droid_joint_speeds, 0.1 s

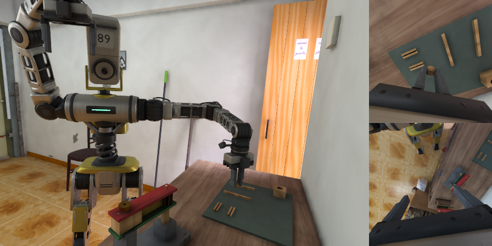R joints 156 3 -114 55 154 -115 52, 340 -25 1411, 0 0 -100, 0 100 0, 110. L joints 88 99 -96 98 89 -82 16, 309 544 962, 0 1 -100, -29 96 1, 21. Torso joints 457. Base. Camera 989 213 1311, -97 16 -17, 16 99 5

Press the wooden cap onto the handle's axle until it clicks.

[0.00, 0.00, 0.00, -0.01, 0.00, 0.00, 0.00, 0.00, 0.06, -0.40, 0.26, 0.28, 0.03, -0.32, 0.68, 1.00, 0.000, 0.000, 0.000, 0.00]
